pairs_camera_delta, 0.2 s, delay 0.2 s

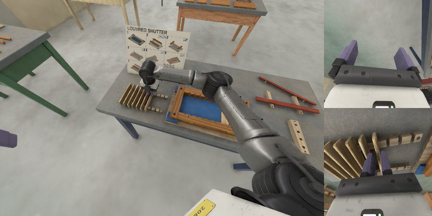R -70 -99 685, 0 50 87, 96 24 -14, 18. L -457 113 279, 0 50 86, 84 -47 27, 94. Base. Head -33 60. Camera 588, 0 -50 -87

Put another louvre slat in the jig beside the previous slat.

R: position x=+0 y=+5 z=+10 rotation rx=+0.0 ry=+0.2 rz=+0.4 | L: position x=+0 y=+0 z=+0 | base forward=+0 left=+0 turn_left=+0.0
